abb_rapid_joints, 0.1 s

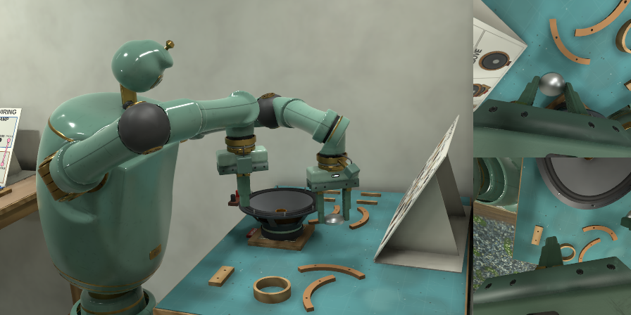R joints 133 23 -101 109 -97 99 111, 453 -59 165, 0 -1 -100, 86 51 0, 0. L joints 115 3 -99 54 137 -108 24, 637 31 107, 1 0 -100, -86 -51 -1, 49. Torso joints 190. Base. Camera 939 -1210 616, -38 88 -27, 92 38 -7
T_ROB_R: MoveAbsJ [133.0,23.0,-101.1,108.9,-96.8,99.4,110.7], vmax, fine, tool0;
T_ROB_R: g_MoveTo 0.0;
T_ROB_L: MoveAbsJ [115.2,3.5,-99.0,53.8,136.8,-107.8,24.3], vmax, fine, tool0;
T_ROB_L: g_MoveTo 48.6;
Set_torso [189.6];
Set_base [0.0,0.0,0.0];

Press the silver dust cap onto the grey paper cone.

T_ROB_R: MoveAbsJ [133.0,22.9,-101.1,108.8,-96.9,99.4,110.7], vmax, fine, tool0;
T_ROB_L: MoveAbsJ [120.1,10.2,-98.7,66.6,140.8,-109.9,31.2], vmax, fine, tool0;
T_ROB_L: g_MoveTo 38.6;
